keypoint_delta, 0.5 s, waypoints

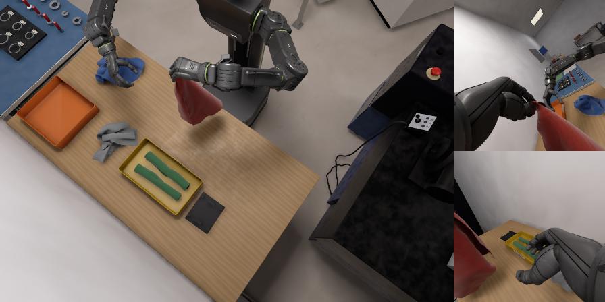R -363 960 578, 71 67 -19, -26 0 -96, 41, tips 13 13 104, 18 65 105, 3 66 105, -10 66 102, -23 68 92. L -164 809 508, -54 82 18, 78 57 -25, 0, tips 13 -45 101, 19 -50 107, 4 -34 100, -11 -39 102, -23 -40 92. Base. Camera 2095, 0 96 28, 100 0 0

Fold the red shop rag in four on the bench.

R493584487523464502533464509t500499500i500500500m500500500r500501500 L500500500501500499501500499t505475482i497527487m500499501r500500500 B500500500
